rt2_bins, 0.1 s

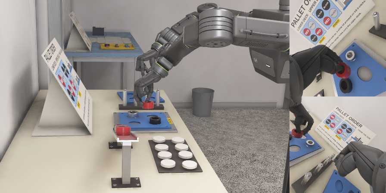R 522 -222 127, 15 23 -96, 93 30 22, 0, tips 17 37 67, 14 40 105, 5 37 62, -8 34 56, -19 32 50. L 544 -17 77, 0 6 -100, -100 -1 0, 2, tips 12 -30 104, 19 -45 106, 5 -45 105, -8 -35 47, -18 -35 43. Camera 706 1355 476, -12 -96 -26, -99 11 3

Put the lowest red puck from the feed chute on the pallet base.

0 128 128 128 128 128 128 255 128 128 128 128 128 128 128 128 128 128 128 128 128 128 128 124 123 122 126 128 127 255 128 128 128 128 128 128 128 128 128 128 128 128 128 128 128
